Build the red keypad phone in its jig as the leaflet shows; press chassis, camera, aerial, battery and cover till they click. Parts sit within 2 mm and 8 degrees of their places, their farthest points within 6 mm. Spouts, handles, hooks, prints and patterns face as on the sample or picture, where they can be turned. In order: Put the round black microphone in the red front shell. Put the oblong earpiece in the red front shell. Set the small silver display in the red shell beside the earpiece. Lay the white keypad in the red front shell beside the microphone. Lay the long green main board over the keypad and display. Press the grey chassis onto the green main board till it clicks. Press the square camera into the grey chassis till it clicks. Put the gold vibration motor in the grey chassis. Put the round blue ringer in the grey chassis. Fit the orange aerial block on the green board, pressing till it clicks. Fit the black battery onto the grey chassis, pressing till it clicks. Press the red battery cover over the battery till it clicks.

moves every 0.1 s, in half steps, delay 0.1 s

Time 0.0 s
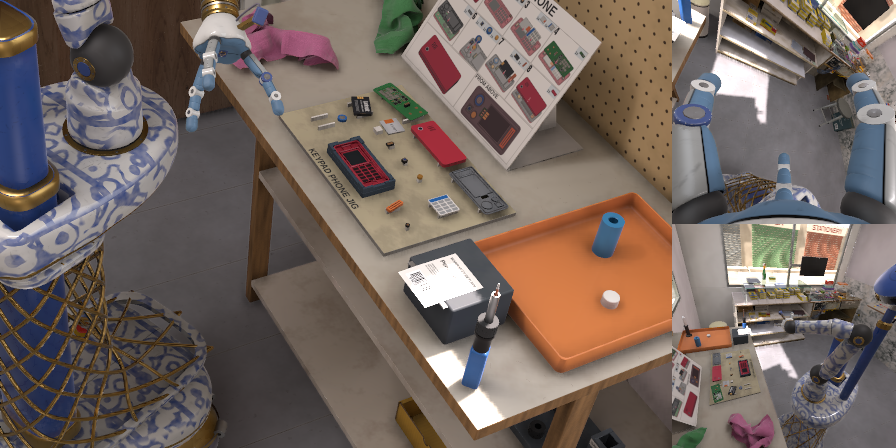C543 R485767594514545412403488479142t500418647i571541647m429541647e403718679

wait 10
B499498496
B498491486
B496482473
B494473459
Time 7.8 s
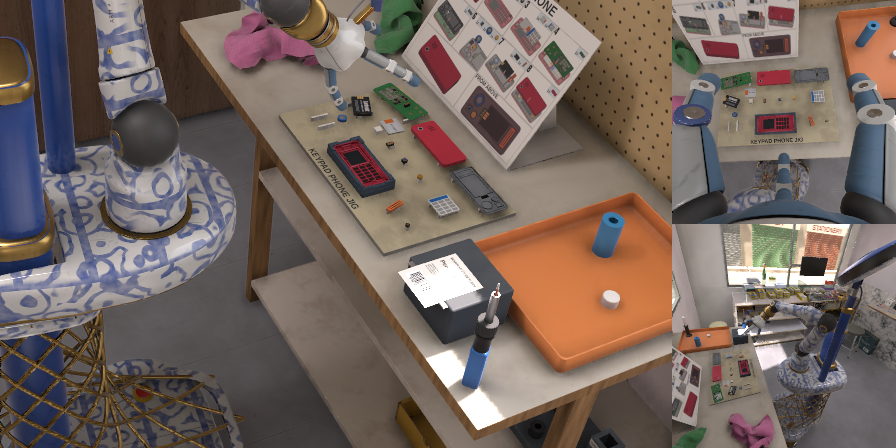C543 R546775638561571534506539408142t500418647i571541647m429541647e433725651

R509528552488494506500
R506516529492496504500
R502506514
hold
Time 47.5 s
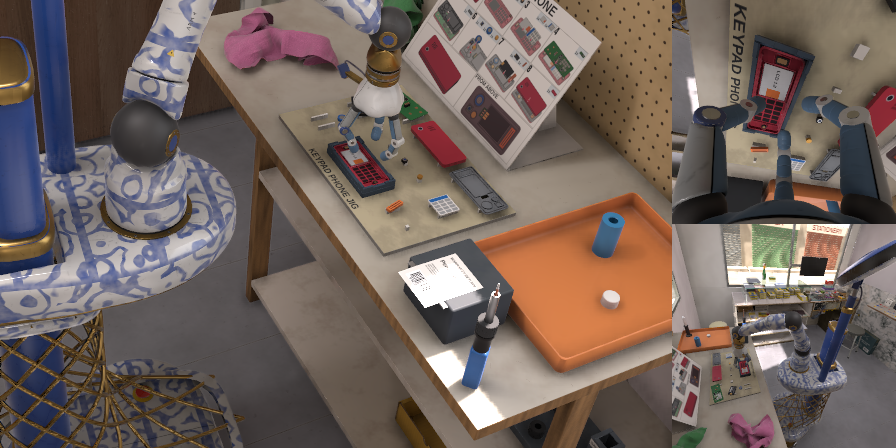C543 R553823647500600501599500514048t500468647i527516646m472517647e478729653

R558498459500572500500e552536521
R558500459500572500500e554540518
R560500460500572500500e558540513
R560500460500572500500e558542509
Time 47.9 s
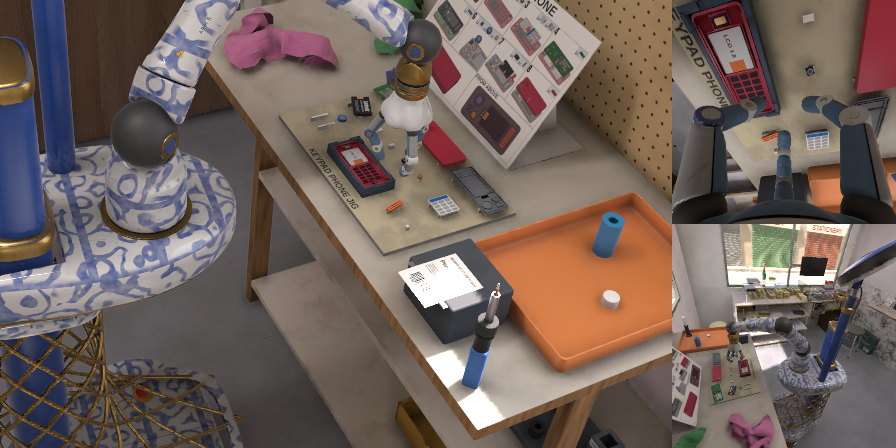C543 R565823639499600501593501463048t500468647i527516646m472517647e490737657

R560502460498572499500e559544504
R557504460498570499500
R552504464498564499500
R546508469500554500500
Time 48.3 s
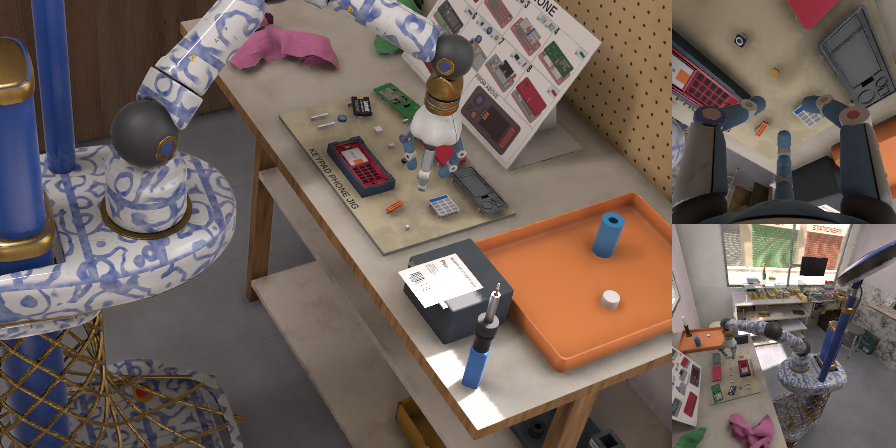C543 R577824630499600500563501422048t500468647i527516646m472517647e502746657

R531510478501538498500
R517512488501520498500
R505508496500508497500
hold
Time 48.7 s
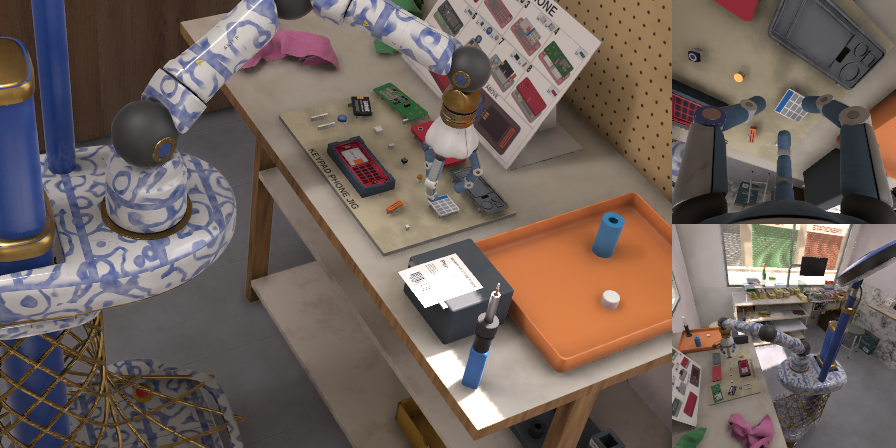C543 R582826627499600501547501412048t500468647i527516646m472517647e507751656

R500500500
hold
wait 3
R500506500
R500512500500502500500
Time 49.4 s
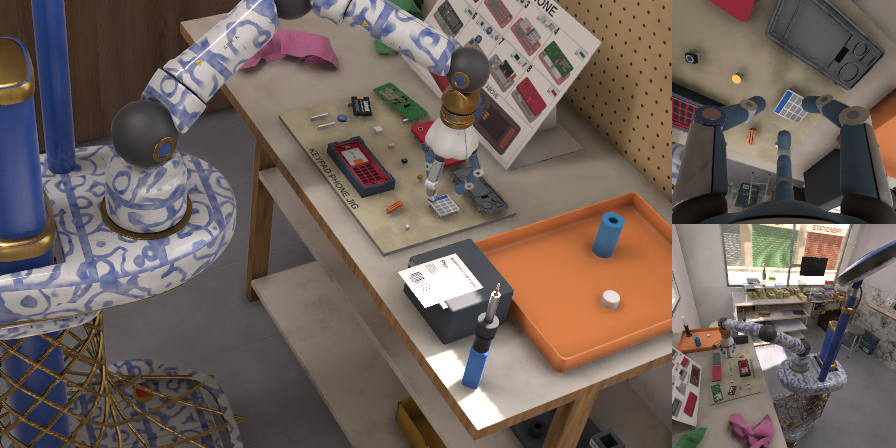C543 R582826627500600501547501412048t500468647i527516646m472517647e507751656

R500518500
R502518501
R500518500
R500516500
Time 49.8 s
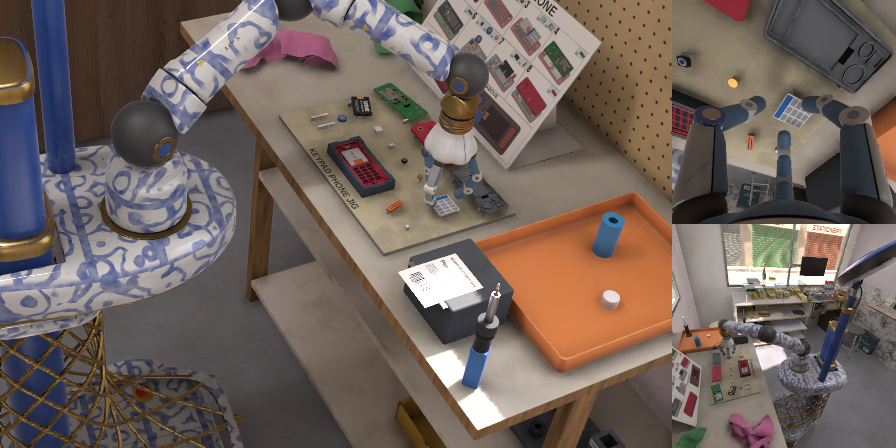C543 R582830628500600501547501411048t500468647i527516646m472517647e508752657

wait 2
R500500500
hold
Rt500503500i498499500m502498500
Rt500505500i496498500m507495500
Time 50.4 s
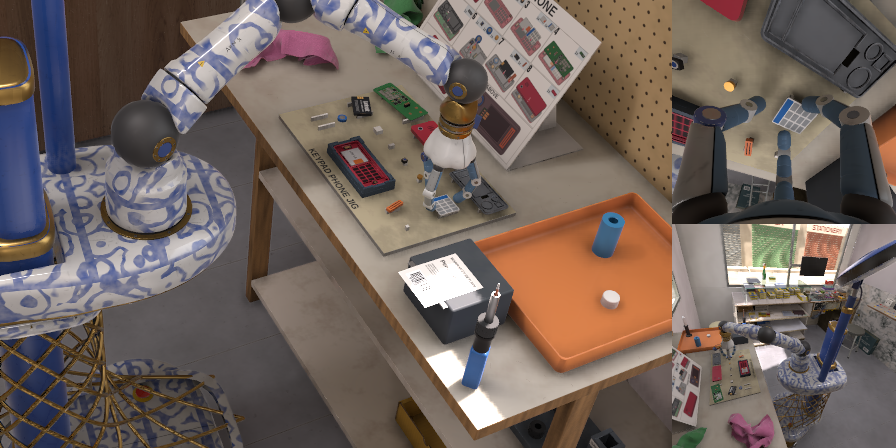C543 R582831628500600501547501412048t500468647i527516646m472516647e508753657

Rt500505500m506496500
Rt500505500i496498500
Rt500505500i500500501m501500500
Rt500501499i499499499m502499499
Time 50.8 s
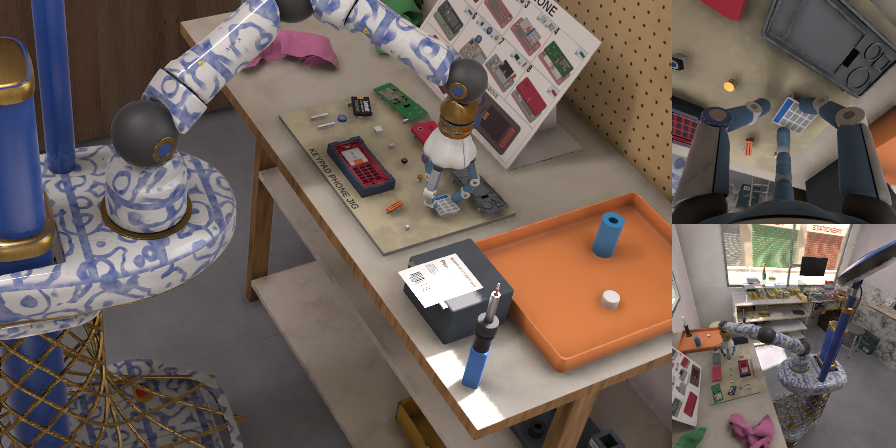C543 R582831628500600501547501412037t500475647i524514647m476513647e508753657

hold
Rt500498500
hold
hold
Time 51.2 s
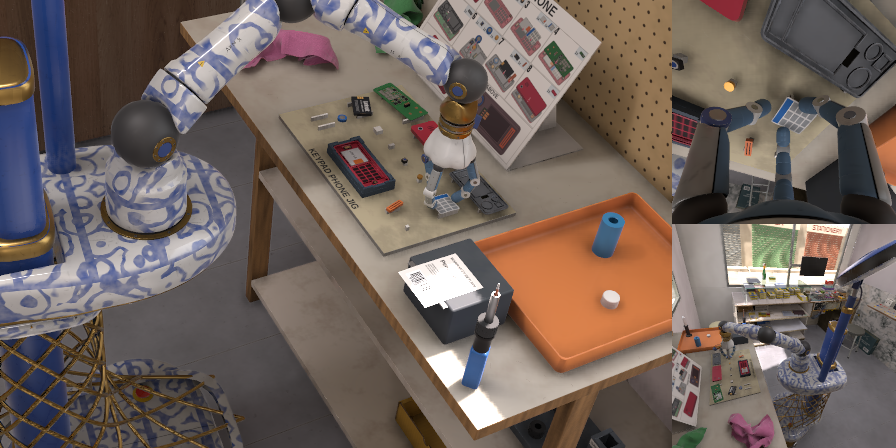C543 R582831628500600501547501412037t500474646i525513646m477512646e508753657

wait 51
R500488500
R496478502
R473474512
R446478525502500501500
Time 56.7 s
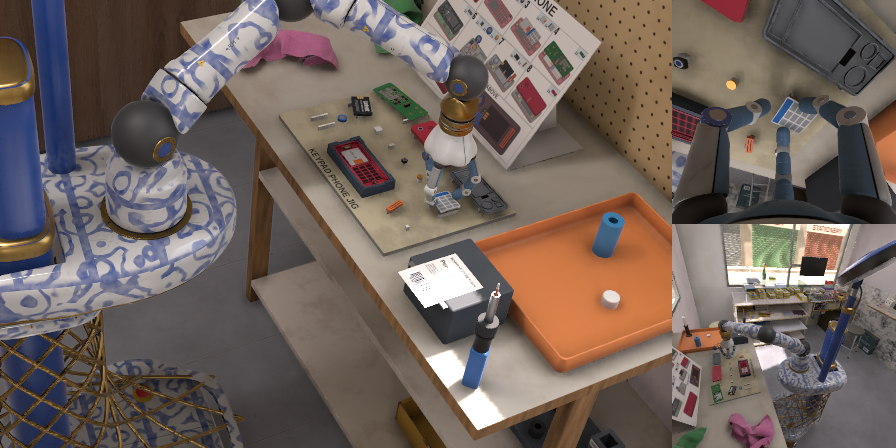C543 R581829628500600501547501412038t500474646i525513646m477512646e505750657

R425484537
R417492541503498500500
R415498541e420456517
R412500541
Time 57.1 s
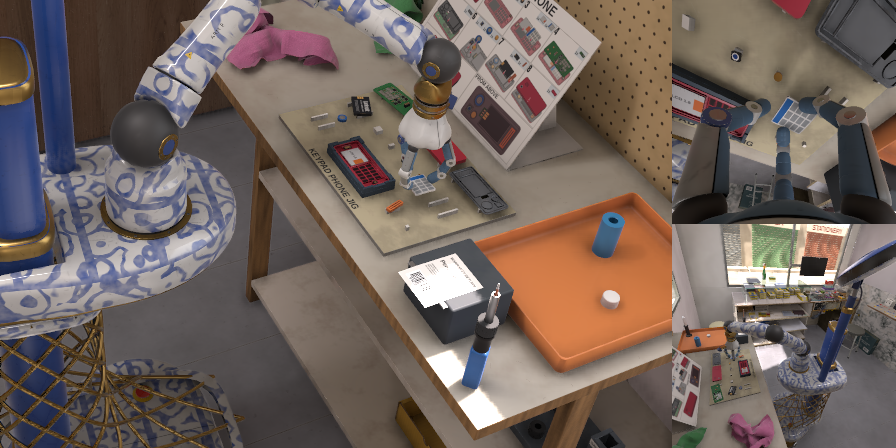C543 R566826636500600503547502412038t500474646i525513646m477512646e490741663

R419502539500500503500
R429502535502498504500
R449504525
R469504514502500501500
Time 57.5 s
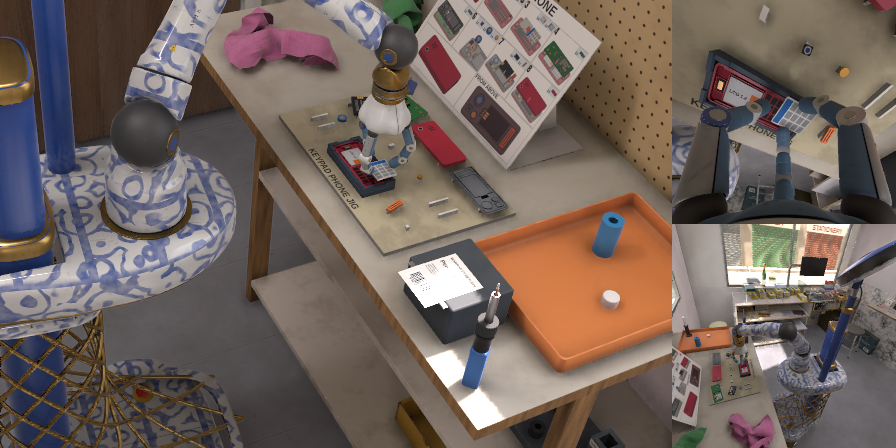C543 R550827644500600504548503412038t500474646i525513646m477512646e476736664

R487502508
R496500502
hold
hold
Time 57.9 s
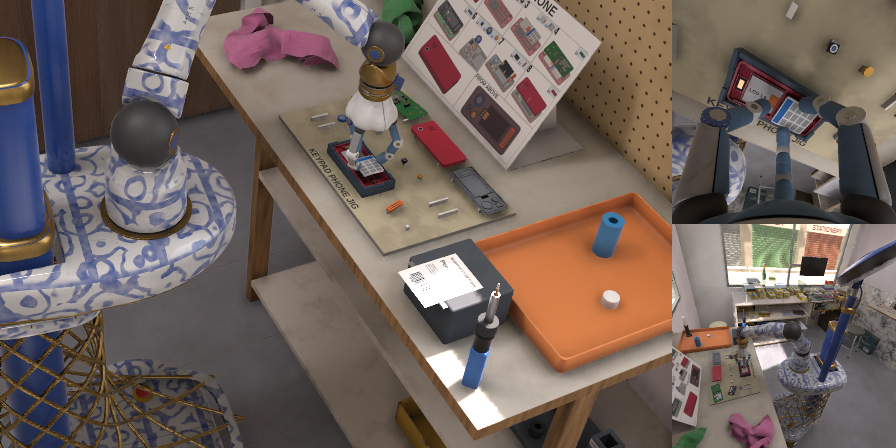C543 R547827645499600504548504412038t500474646i525513646m477512646e475735665

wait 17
R498502499
R498506499
R500508500
R500508500
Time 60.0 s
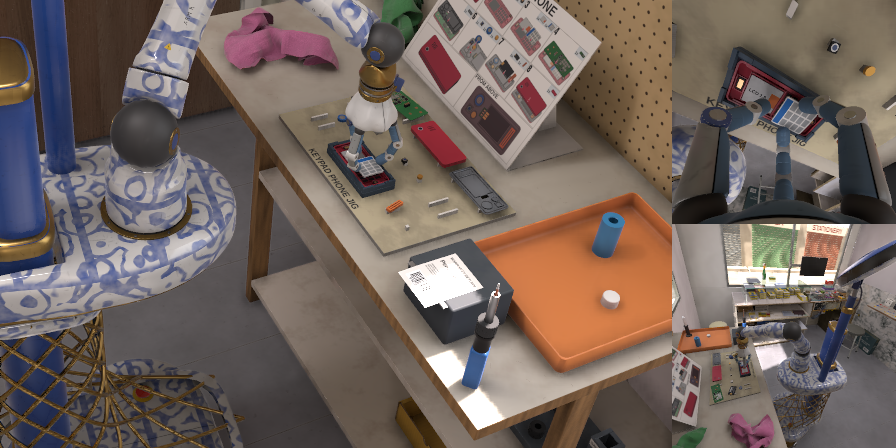C543 R547828645499600504548504412038t500474646i525513646m477512646e475736665

R500506500
R499504502
hold
R500500500
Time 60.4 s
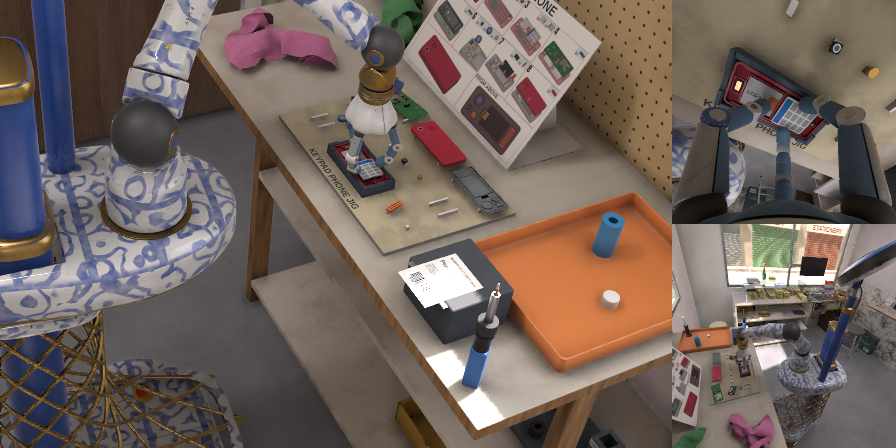C543 R547829645499600504548504412038t500474646i525513646m477512646e475736665

hold
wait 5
Ri499500500m501500500
Rt500497500i501501500m499502500
Rt500494500i503503500m495504500
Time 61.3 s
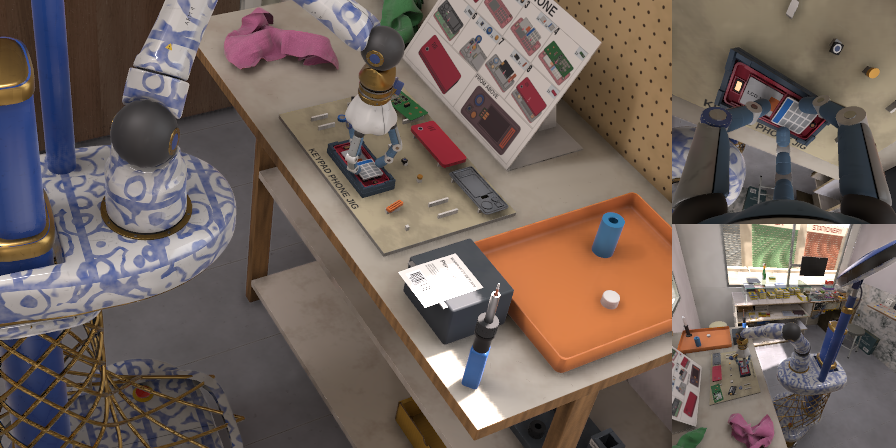C543 R547829645499600504548504412038t500473646i525514646m477512647e475736665

Rt500493500i504503500m494504500
hold
hold
R498498499
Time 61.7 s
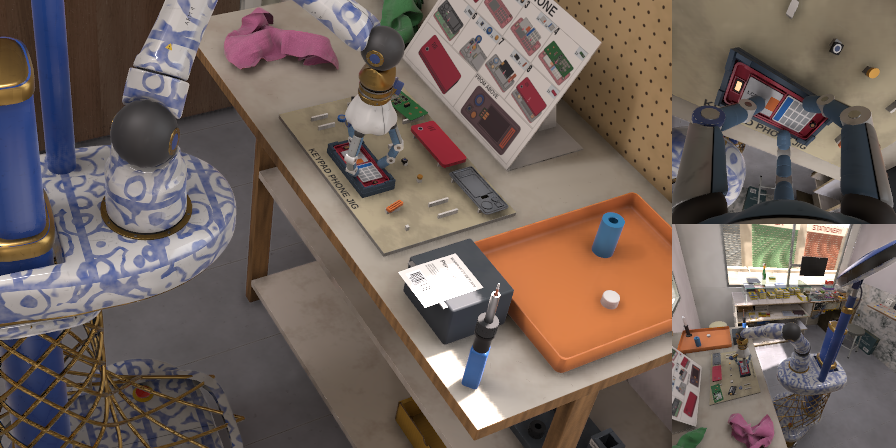C543 R547829645499600504548504412050t500467647i529516646m471516647e475736665

R498492499
R500484500
R500480500
R500480500
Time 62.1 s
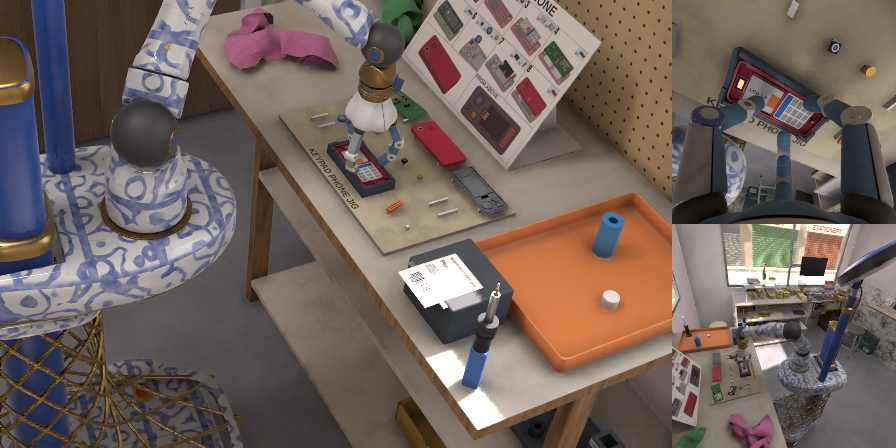C543 R547826645499600504548504412051t500466647i529517646m471516647e474735664

R500482500
R500486500
hold
hold
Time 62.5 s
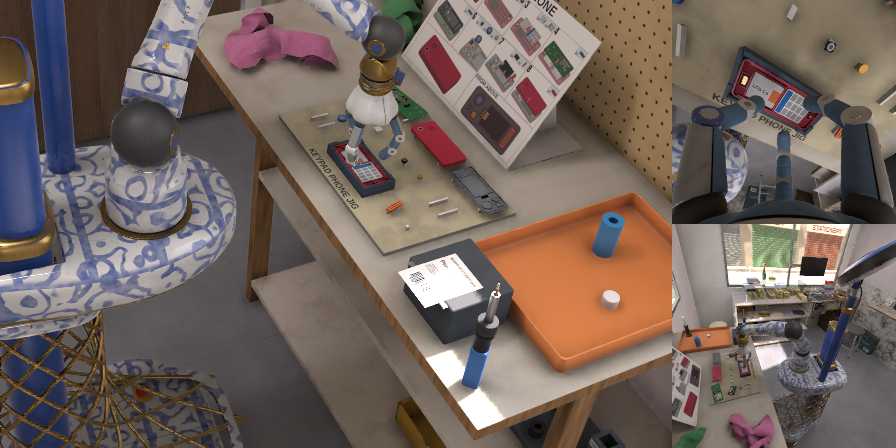C543 R547824645499600504548504412051t500466647i529517646m471516647e473734664

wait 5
Rt500498501i502501501m498501501
Rt500488503i511506503m489506503
Rt500472504i525515504m475515504
Rt500463501i534520501m465521500
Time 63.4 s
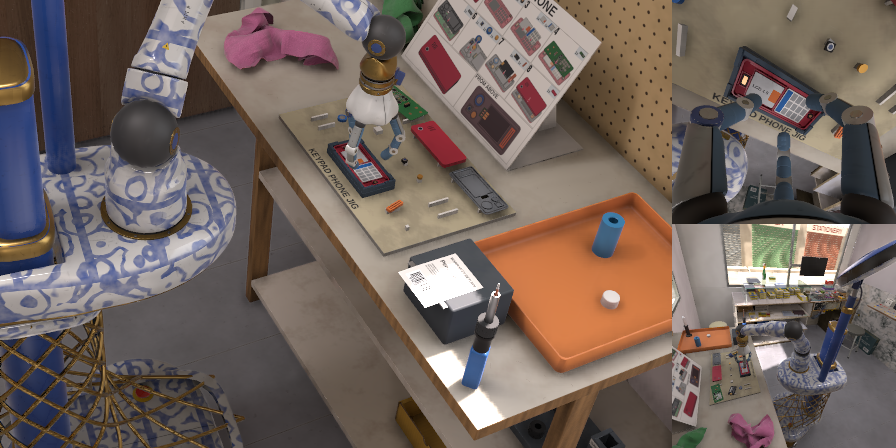C543 R547824645499600504548504412077t500453650i540523650m460523650e473734664

Rt500468498i531518497m469518497
Rt500480497
Rt500488497
hold
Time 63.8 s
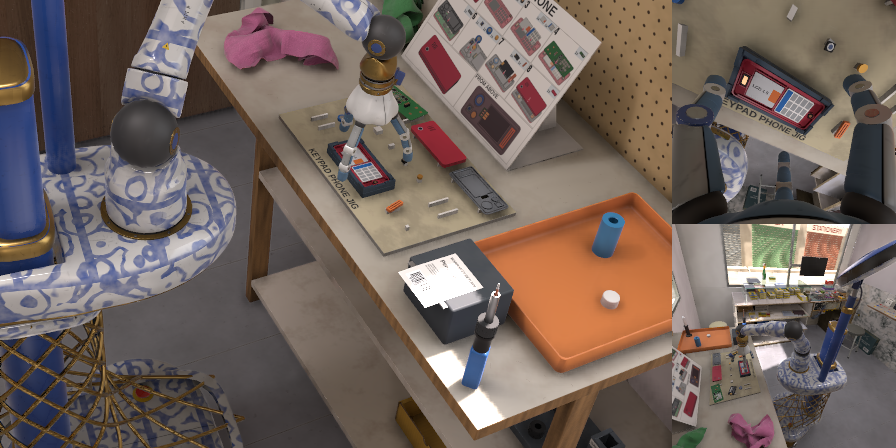C543 R547824645499600504548504412142t500420648i570540647m430540647e473734664

hold
R502500504t500506499i496498499m504498499
R504500508499498502500t500513500i491495500m509495500
R506500512t500512500i490494500m509495500
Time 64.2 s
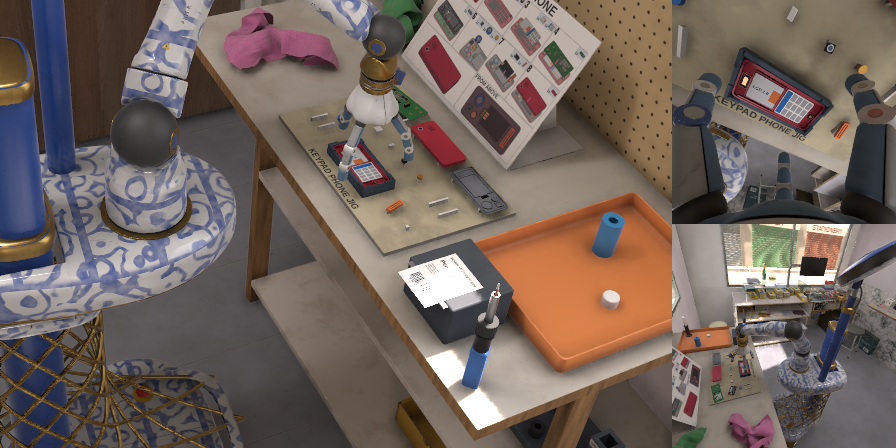C543 R547824646499600504548504412136t500424647i566538647m434538647e474735664

R508500519500498500500t500510500i490494500m509495500
R511500526t500506499i491495499m508495499
R513500532500498500500t500505499i491495499m508495499
R519500539500496500500t500505500i490494500m509495499
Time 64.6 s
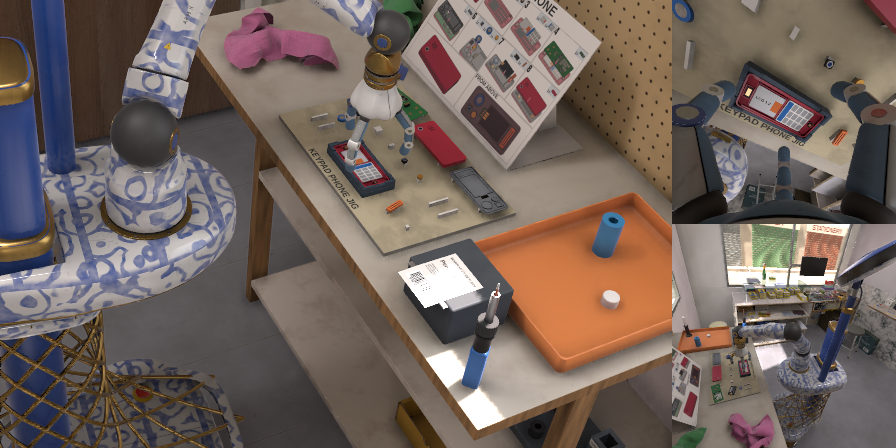C543 R550824651499600503549504413111t500435646i553531646m446531647e475737666

R523500547500496500500t500507500i489494500m510494500
R525500554498496499500t500508500i489494500m511494500
R525500556498494499500t500508500i489494498m511494500
R524500558501494498500t500508500i489494494m510494496
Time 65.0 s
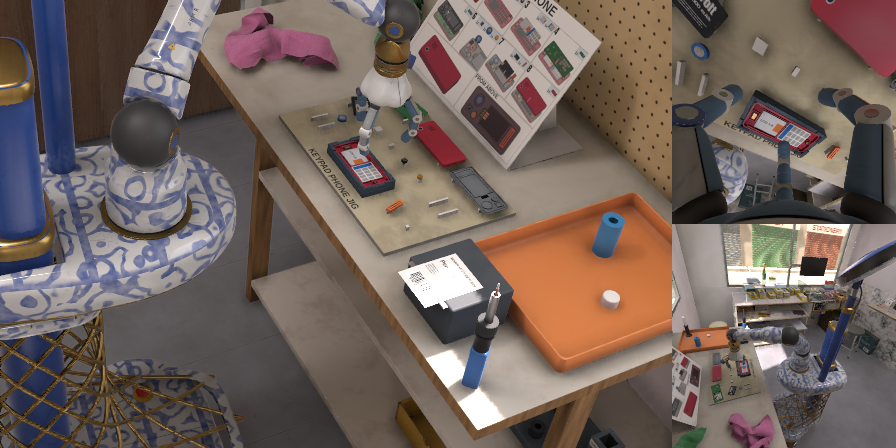C543 R555824661499600502552502415085t500444646i541524646m458524647e477741670

R526500559501494498500t500508501i490494491m510494492
R527500558t500508500i489493489m511494488
R525500556500496500500t500510497i490494492m510494490
R526500559500494500500t500512492i491495496m510494494
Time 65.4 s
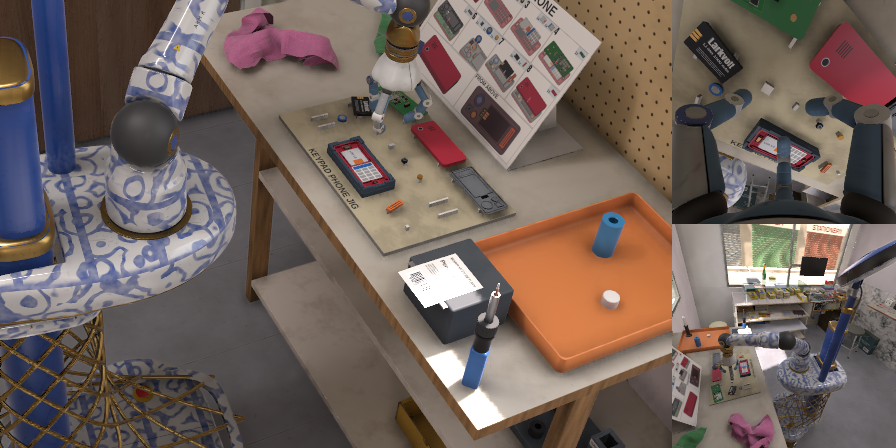C543 R560824673499600502555502417057t500455646i527515634m472516635e481747673

R526500559500494500500t500512488i492496498m509495497
R524504558501494498500t500512489i490494499m509495499
R525504556501496498500t500510494i495497500
R523506552500496500500t500507498i496497500m504498500
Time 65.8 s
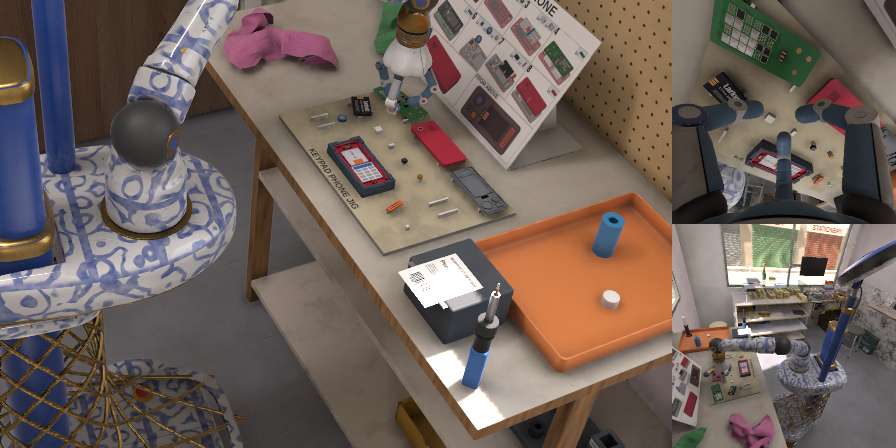C543 R566824686499600501559502419031t500470633i517510633m482511633e486753676

R524508548500496500500t500506499i497498500m504498500
R519508542501496498500t500505500
R515510534501496498500t500504500
R509514522t500506500
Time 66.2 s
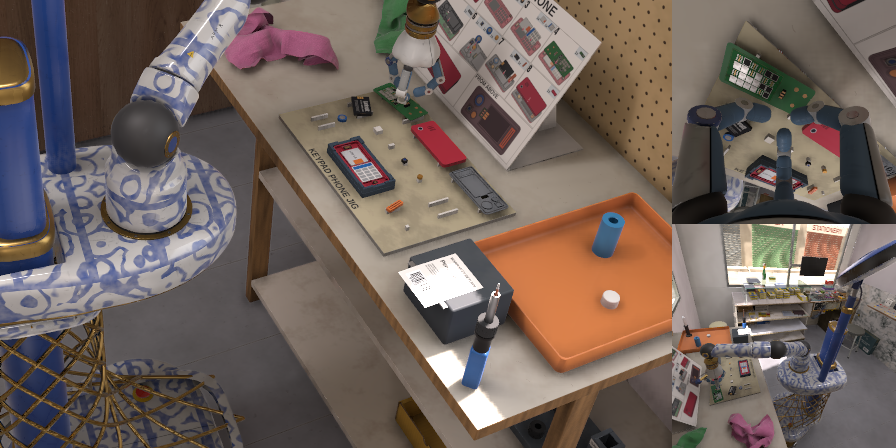C543 R570826694499600501561501421022t500477633i514508633m485509633e491759677

R506516512t500506500m501499500
R504512505t500505500
R502508501t500501498i497499498m503498498
R500504500t500501500i500500499m501500500
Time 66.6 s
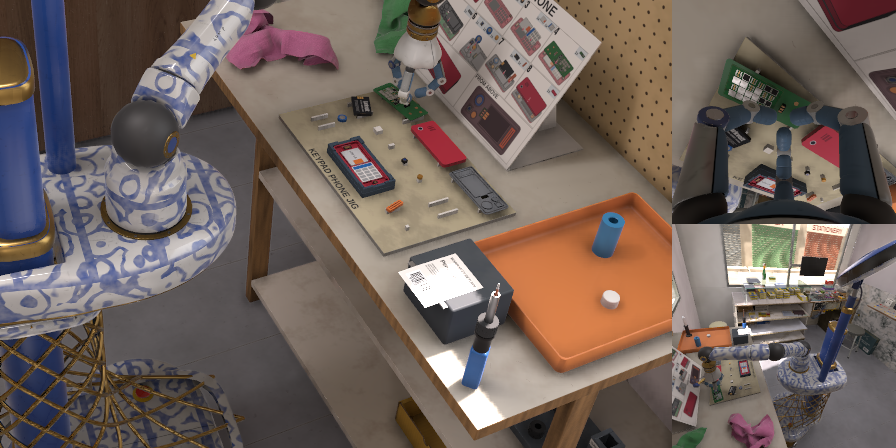C543 R571829696499600501561501421016t500483632i513508632m486508632e492761677

Rt500501500i501500500m499500500
Rm499501501
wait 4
R500506500
R500512497
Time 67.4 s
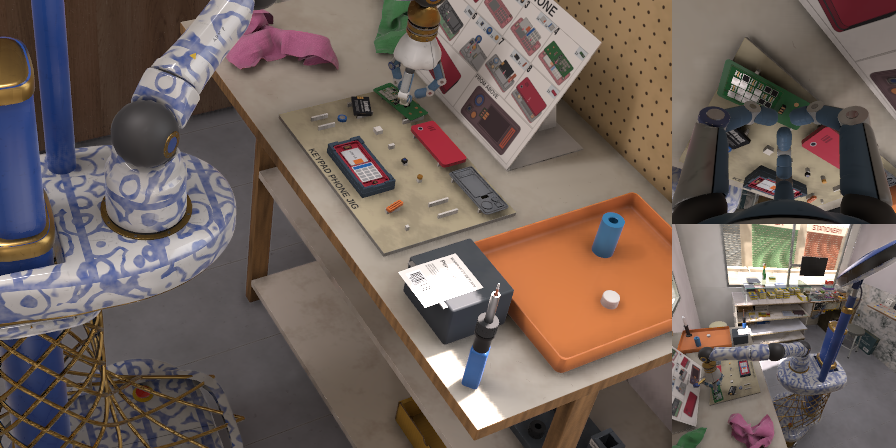C543 R571829696499600501561501421016t500484633i514508632m486508633e492761677

R500518497
R500518500
R500518500
R500516500
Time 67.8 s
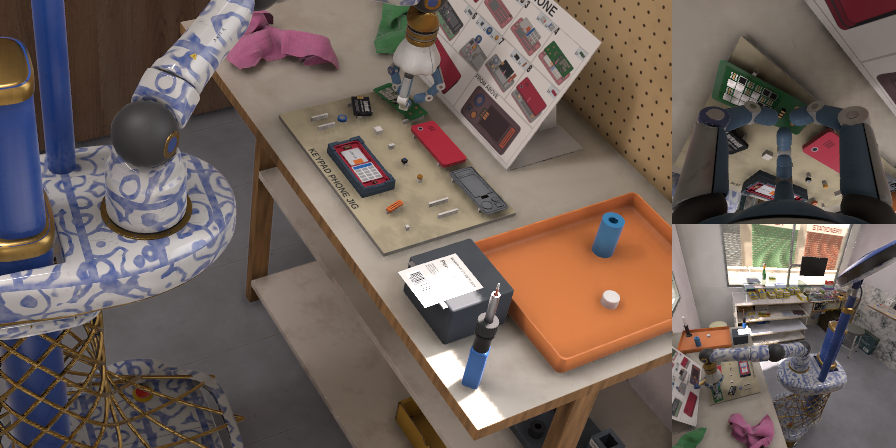C543 R571833696499600501561501421016t500484633i514508632m486508633e492762678

hold
hold
hold
hold
Rt500503500i498499500m502498500
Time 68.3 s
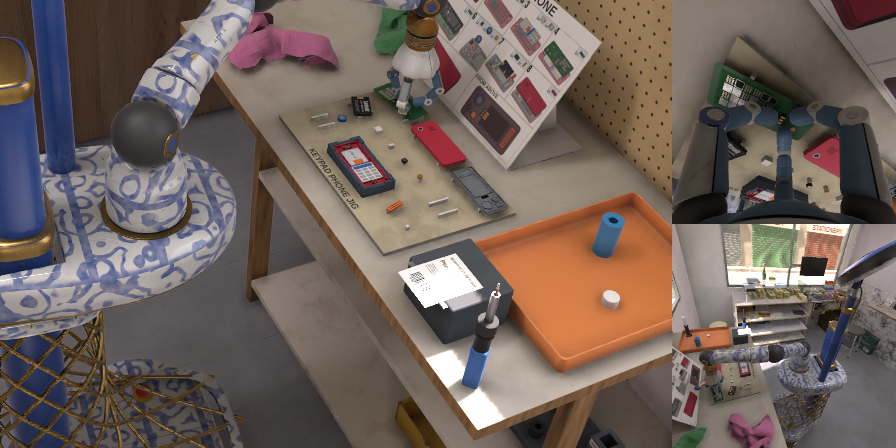C543 R571834696499600501561501421016t500484633i514508632m486508633e492763678

Rt500505500i496498500m504497500
Rt500505500i496498500m504497500
Rt500504500i496498500m505498500
Rt500504500i496498500m505498500
Rt500499500i496498500m501500500
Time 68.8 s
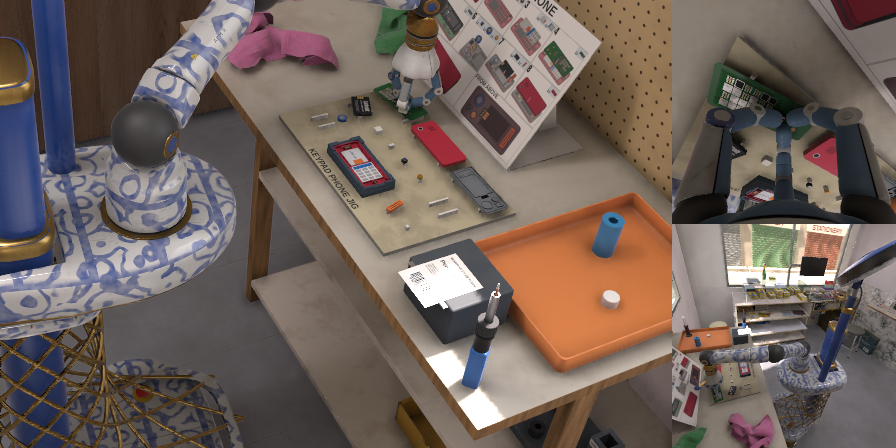C543 R571834696499600501561501421006t500490633i510505633m491506633e492763678

Rt500500499i499500499m501499498
Rt500502498i496498497m504497496
Rt500504498i496498496m505497496
hold
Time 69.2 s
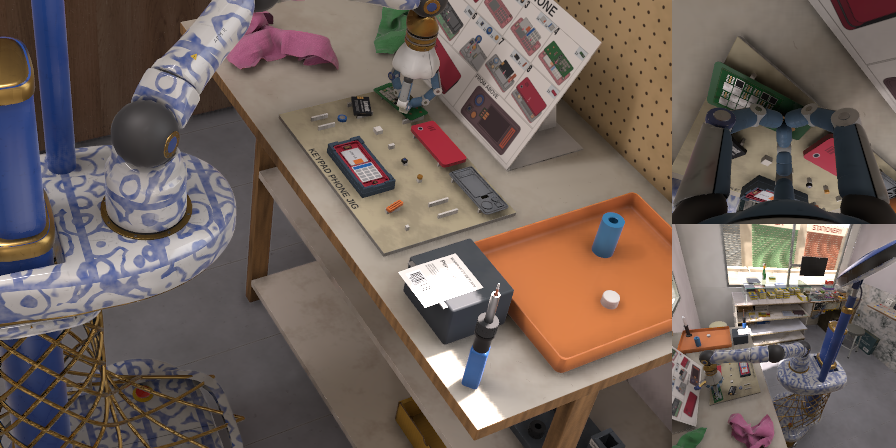C543 R571834696499600501561501421005t500490632i509505633m491506633e492763678

hold
Rm506496496
Ri495497496
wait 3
R500490500
R500478497500496500500t500504498i495496496
R494470488500480500500m507495495e494474488
R487468478500460500500i494496495e486462485
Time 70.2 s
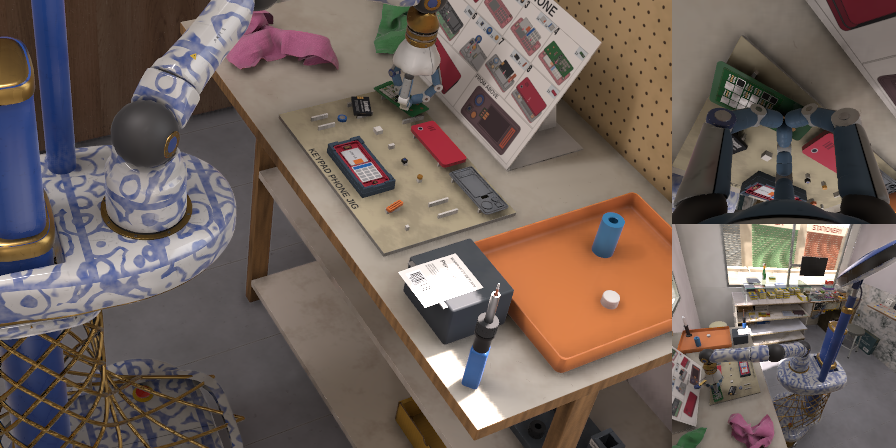C543 R570831695499600501566501425005t500490633i509505633m491506633e491760677

R480476470500442500500
R477486463499430502500t500505497
R476494462499424502500
R477496460499422502500
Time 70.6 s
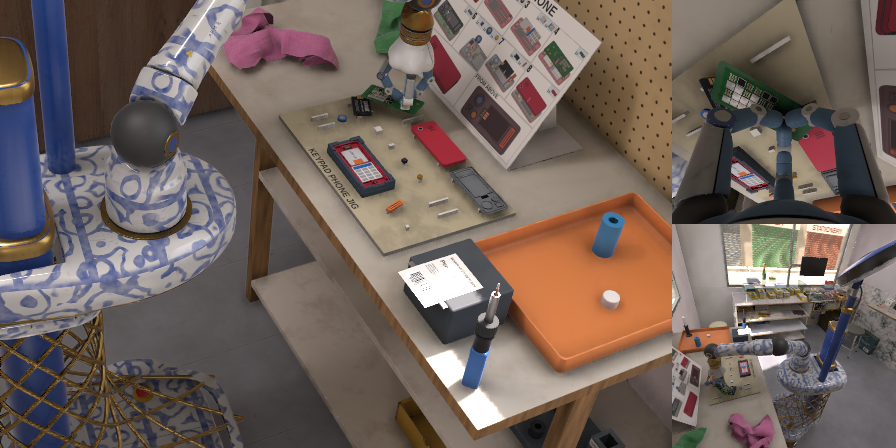C543 R566827688499600501593501463005t500490633i509505633m491506633e487752674

R477498460499424502500
R475498459500424500500e483458472
R475498459500424500500e484456468
R474498461499424502500
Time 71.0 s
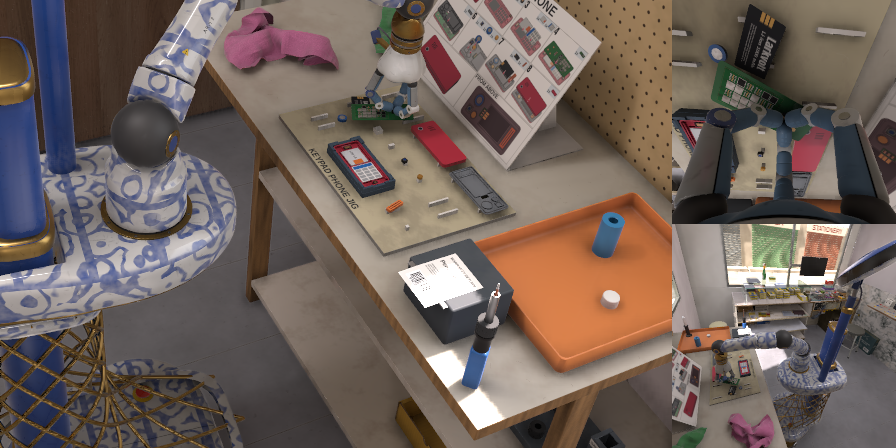C543 R561827680499600501599500517005t500490633i509505633m491506633e483743669

R477500460499422502500e484472481
R477500460499424502500e483476482
R477498460499424502500e486470472
R477498460499424502500e488472473
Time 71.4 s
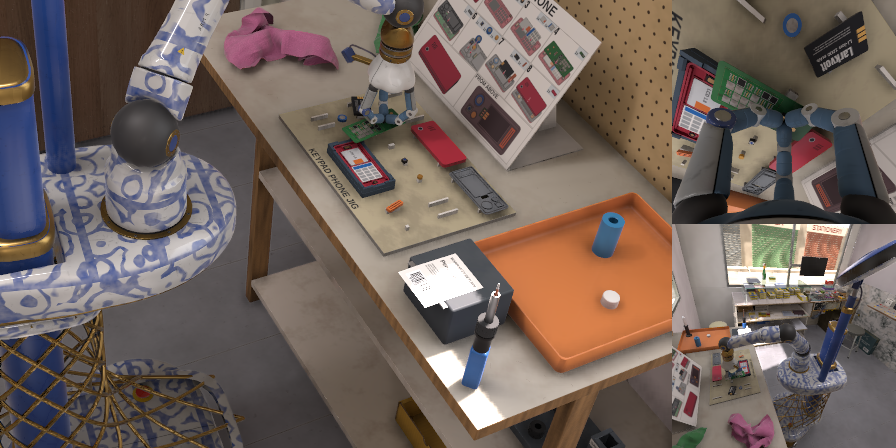C543 R555827672499600500575501567005t500490633i509505633m491505633e480737663

R478498459499424502500e484476478
R476500462499424502500
R477500460499424502500e486476472
R475500459499424502500e486478475
